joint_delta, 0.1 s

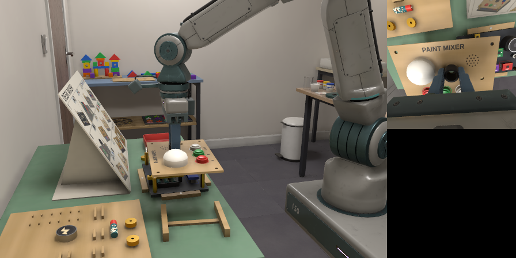R joints -21 17 -43 111 14 58 -24, 479 -114 142, 0 1 -100, -8 -100 -1, 27. Torso joints 435. Base. Camera 640 666 423, -25 -93 -29, -97 26 0

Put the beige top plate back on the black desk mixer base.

R586528503471519510399490 B500500500
